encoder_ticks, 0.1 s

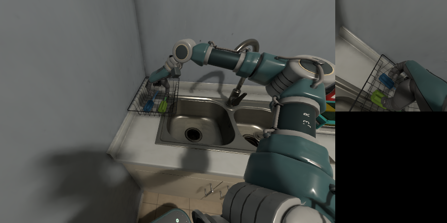R joints 118 61 -108 101 111 -57 -21, 549 -189 1034, 8 -5 -100, 57 82 0, 55, tips 15 12 124, 24 81 125, 6 82 125, -10 40 66, -21 39 59. Torso joints 623. Base. Head -25 44. Camera 128 -39 1348, 65 -30 -70, -42 -91 0
3394,2742,817,3200,3313,1397,1815,55,15,12,124,24,81,125,6,82,125,-10,40,66,-21,39,59,623,0,0,2048,1763,2548

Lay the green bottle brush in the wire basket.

done
